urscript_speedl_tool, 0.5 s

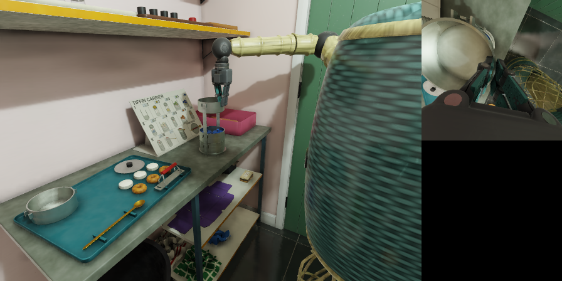R 47 217 1023, 0 100 0, 86 0 -50, 7. Base. Camera 471, -1 37 93, 100 3 0

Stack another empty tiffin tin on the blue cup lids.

speedl(in_tool([-0.001, 0.002, 0.148, -0.02, 0.00, 0.01]), a=5)
rq_move(255)
set_base([0.000, 0.000, 0.000])
